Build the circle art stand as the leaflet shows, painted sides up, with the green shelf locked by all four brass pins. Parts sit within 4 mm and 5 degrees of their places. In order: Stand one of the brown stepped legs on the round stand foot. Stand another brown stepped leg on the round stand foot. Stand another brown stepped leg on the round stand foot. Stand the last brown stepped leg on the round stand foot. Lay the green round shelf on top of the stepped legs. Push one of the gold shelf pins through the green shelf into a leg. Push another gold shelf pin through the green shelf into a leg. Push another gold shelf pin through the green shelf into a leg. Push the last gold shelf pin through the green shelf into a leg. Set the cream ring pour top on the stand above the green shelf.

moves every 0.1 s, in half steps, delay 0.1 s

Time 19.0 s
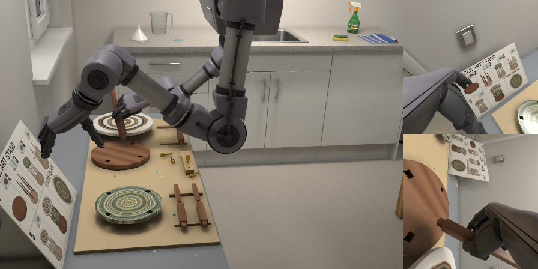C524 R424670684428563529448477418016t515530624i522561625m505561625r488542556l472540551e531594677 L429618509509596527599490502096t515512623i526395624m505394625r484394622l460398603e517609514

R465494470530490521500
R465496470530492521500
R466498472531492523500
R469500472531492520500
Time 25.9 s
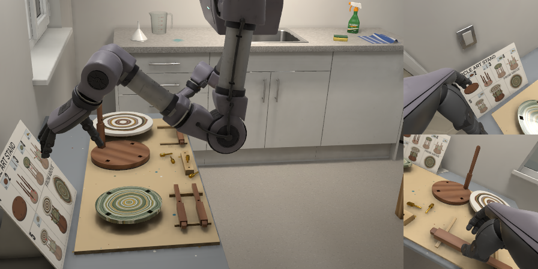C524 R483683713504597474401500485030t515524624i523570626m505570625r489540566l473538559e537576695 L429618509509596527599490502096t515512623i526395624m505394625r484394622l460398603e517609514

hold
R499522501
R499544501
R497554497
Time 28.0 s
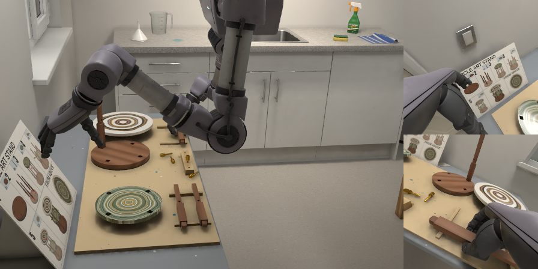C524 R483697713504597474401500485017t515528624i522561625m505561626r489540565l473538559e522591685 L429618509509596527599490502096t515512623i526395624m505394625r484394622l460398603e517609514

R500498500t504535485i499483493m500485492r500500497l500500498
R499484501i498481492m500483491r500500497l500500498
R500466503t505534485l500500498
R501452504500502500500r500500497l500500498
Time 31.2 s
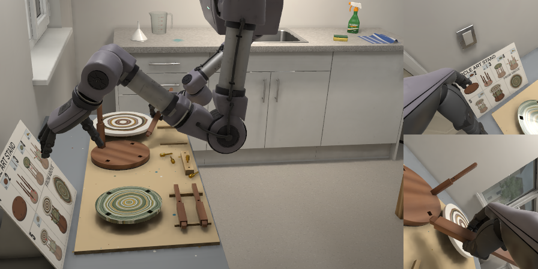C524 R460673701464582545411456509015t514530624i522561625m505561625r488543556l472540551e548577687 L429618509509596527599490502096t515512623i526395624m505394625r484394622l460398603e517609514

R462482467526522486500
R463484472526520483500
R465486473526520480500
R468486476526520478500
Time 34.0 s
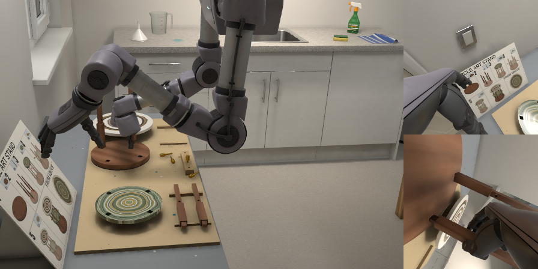C524 R437672683539527588408502540015t515530624i522561625m505561625r488543556l472540551e508610642 L429618509509596527599490502096t515512623i526395624m505394625r484394622l460398603e517609514

R501514499
R500514500
R499512501
R500510500
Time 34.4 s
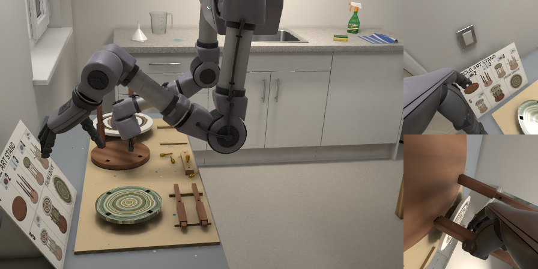C524 R438675683539527588408502540015t515530624i522561625m505561625r488543556l472540551e507610641 L429618509509596527599490502096t515512623i526395624m505394625r484394622l460398603e517609514

R500506500
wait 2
Rt503527490i499486495m500488494
Rt501509498i500495499m500496499
Rt500499500i500501500m500501500
hold
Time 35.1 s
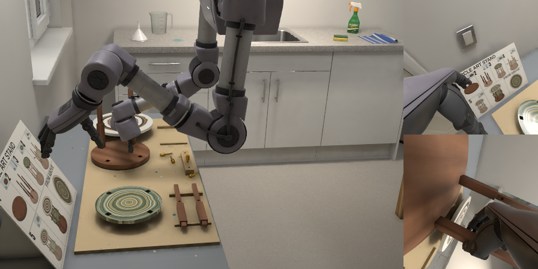C524 R437676683539527588408502540016t515529624i522561626m505561625r488543556l472540551e506610641 L429618509509596527599490502096t515512623i526395624m505394625r484394622l460398603e517609514

Ri500501500
Rt501500500m500501500
Rt501498500i500503500m500503500
Rt501494499i501507499m500507499r500499503l500499502
Rt500495500m500506500r500499505l500499504
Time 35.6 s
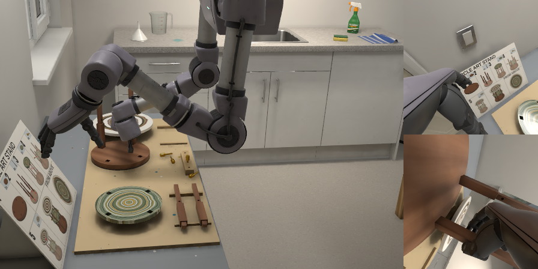C524 R437676683539527588408502540025t515525624i522566625m505566625r488543556l472539551e506610641 L429618509509596527599490502096t515512623i526395624m505394625r484394622l460398603e517609514

Rt500498500r500499505l500499504
R499498496t500501500r500499505l500499505
R490482479r500499505l500499504
R480466457r500499504l500499504
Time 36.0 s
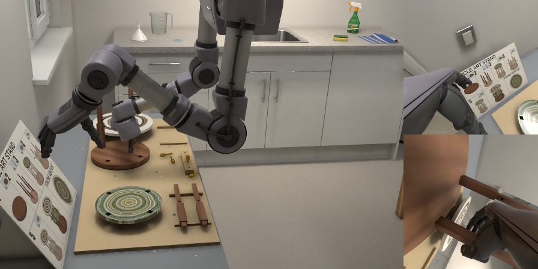C524 R437676683539527588408502540031t515523624i523570625m505569625r489541562l473538557e506610641 L429618509509596527599490502096t515512623i526395624m505394625r484394622l460398603e517609514

R482452448496500504500
R495452449487500510500
R514472458477500511500
R531496463469498514500
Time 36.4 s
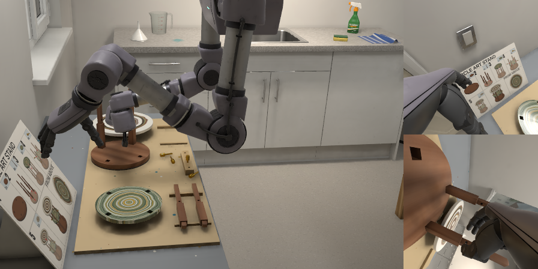C524 R435667672538535586408500540031t515524624i523570625m505569625r489540565l473537559e510610636 L429618509509596527599490502096t515512623i526395624m505394625r484394622l460398603e517609514

R541512471466496517500
R543516475466496517500
R543518478467498518500
R543518478465498518500
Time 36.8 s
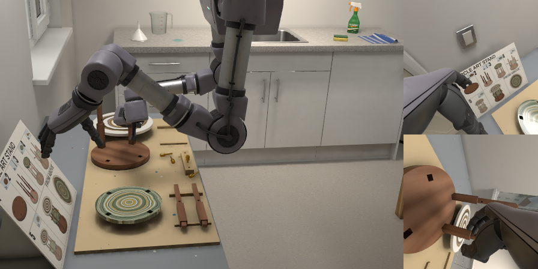C524 R442670666530558576407499538031t515524624i523570625m505569625r489540565l473537560e523608638 L429618509509596527599490502096t515512623i526395624m505394625r484394622l460398603e517609514

R547520476465498518500
R545520478465498518500
R548520478463498517500
R550520479463498517500
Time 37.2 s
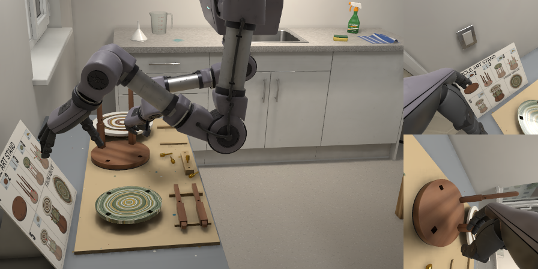C524 R453675659519581556407496537031t515524624i523570625m505569625r489540565l473537560e539603647 L429618509509596527599490502096t515512623i526395624m505394625r484394622l460398603e517609514

R550518479465498515500
R548516478465498515500
R550516479463498514500
R550516479463498514500
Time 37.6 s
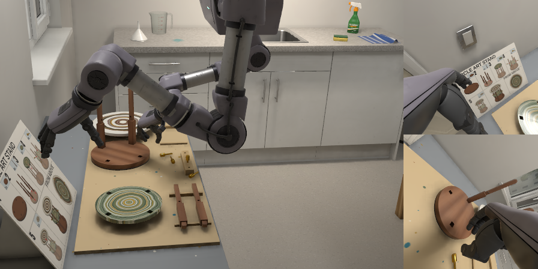C524 R461679654510592537407495537031t515524624i523570625m505569625r489540565l473537560e547597653 L429618509509596527599490502096t515512623i526395624m505394625r484394622l460398603e517609514

R548514480463498514500
R548510480462498513500
R550508482460498511500
R550510482460500511500
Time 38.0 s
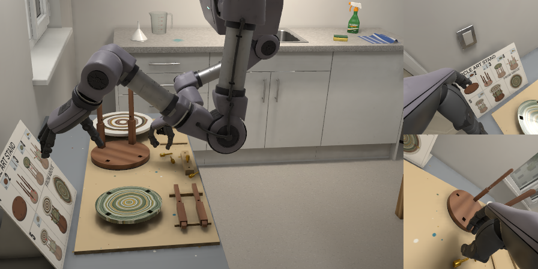C524 R471682649500599512407496537031t515524624i523570625m505569625r489540565l473537560e555589662 L429618509509596527599490502096t515512623i526395624m505394625r484394622l460398603e517609514

R548510483463500511500
R545506483465498510500
R540502486467498507500
R533502490473498507500
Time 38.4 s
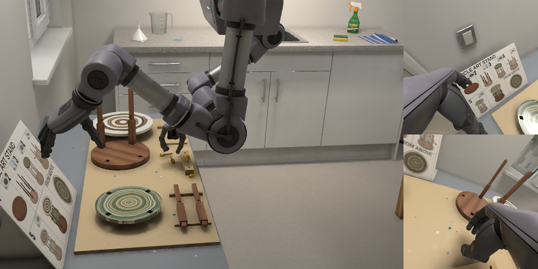C524 R480683644492599486407498537031t515524624i523570625m505569625r489540565l473537560e560581669 L429618509509596527599490502096t515512623i526395624m505394625r484394622l460398603e517609514

R518502496484500504500
hold
hold
hold
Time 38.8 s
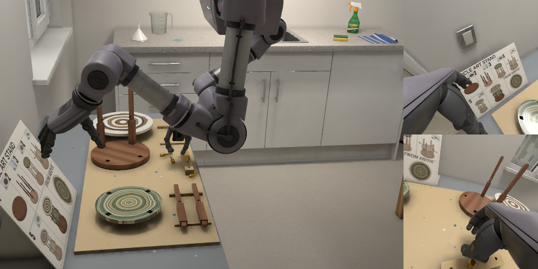C524 R483683643490597476407500537031t515524624i523570625m505569625r489540565l473537560e561578672 L429618509509596527599490502096t515512623i526395624m505394625r484394622l460398603e517609514

R500500500 B500501501
B499506508
B496515521
B493527536
B490538550
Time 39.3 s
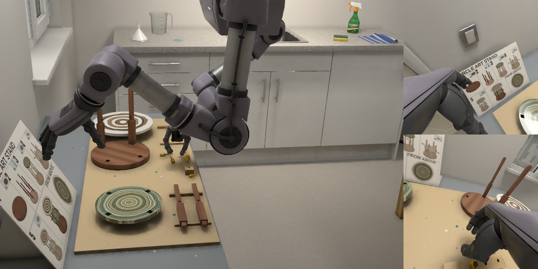C524 R483683640491597476406500535031t515524624i523570625m505569625r489540565l473537560e560578671 L432618505508596527599490505096t515512623i526395624m505394625r484394622l460398603e519609512

B488546562
B486552570
B484555575
B483557577
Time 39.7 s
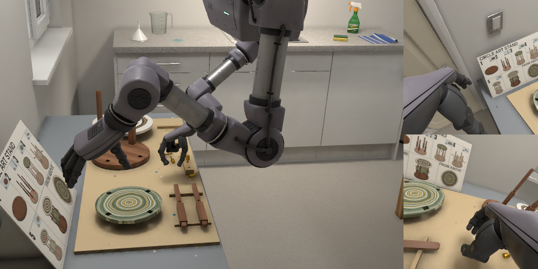C524 R481683615495597475402500519031t515524624i523570625m505569625r489540565l473537560e552578659 L453618474504596528597490521096t515512623i526395624m505394625r484394622l460398603e539609495

B484553572
B486550568
B488542558
B491534547
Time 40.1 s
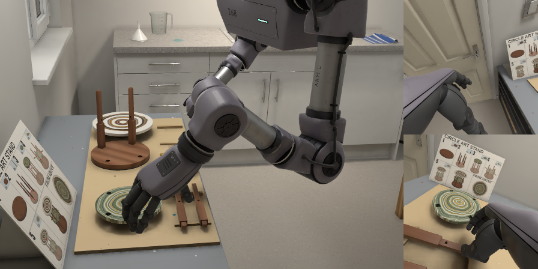C524 R486683583500597474400500498031t515524624i523570625m505569625r489540565l473537560e546578642 L488618439498596528591490541096t515512623i526395624m505394625r484394622l460398603e567609479

B494523532
B497512517
hold
hold
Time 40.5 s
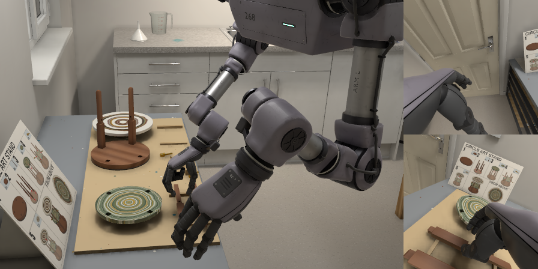C524 R490683569503597475401500487031t515524624i523570625m505569625r489540565l473537560e544578633 L508618426495596528586490550096t515512623i526395624m505394625r484394622l460398603e582609473

hold
hold
R501504499
R500520494500498500500
